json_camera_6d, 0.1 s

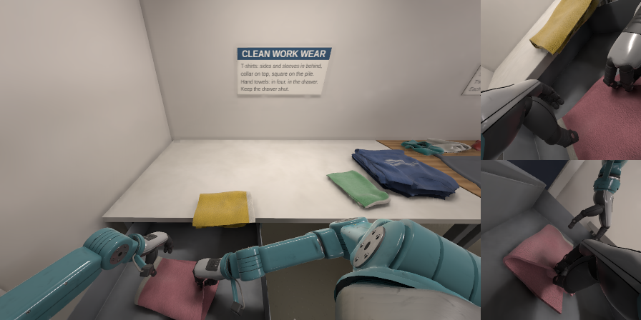R -119 401 524, -21 81 54, -94 -32 11, 0, tips 12 40 123, 22 52 126, 4 56 124. L -258 329 525, -2 91 42, -20 41 -89, 60, tips 15 -9 124, 21 -84 126, 4 -84 125. Base. Head -45 30. Camera 1308, 0 -87 -50
{"right": {"position": [-0.119, 0.401, 0.524], "rotation": [-0.267, 0.483, -0.834, -0.940, -0.323, 0.113], "gripper": 0.000, "thumb": [0.012, 0.040, 0.123], "index": [0.022, 0.052, 0.126], "middle": [0.004, 0.056, 0.124]}, "left": {"position": [-0.258, 0.329, 0.525], "rotation": [0.980, 0.103, -0.172, -0.200, 0.410, -0.890], "gripper": 0.060, "thumb": [0.015, -0.009, 0.124], "index": [0.021, -0.084, 0.126], "middle": [0.004, -0.084, 0.125]}, "base": [0.000, 0.000, 0.000], "head": [-0.785, 0.525]}

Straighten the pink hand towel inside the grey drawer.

{"right": {"position": [-0.119, 0.394, 0.518], "rotation": [-0.266, 0.481, -0.835, -0.942, -0.315, 0.119], "gripper": 0.000, "thumb": [0.020, 0.072, 0.105], "index": [0.018, 0.025, 0.112], "middle": [0.005, 0.044, 0.119]}, "left": {"position": [-0.259, 0.328, 0.526], "rotation": [0.980, 0.103, -0.172, -0.200, 0.409, -0.890], "gripper": 0.060, "thumb": [0.015, -0.009, 0.124], "index": [0.021, -0.084, 0.126], "middle": [0.003, -0.084, 0.126]}, "base": [0.000, 0.000, 0.000], "head": [-0.784, 0.525]}
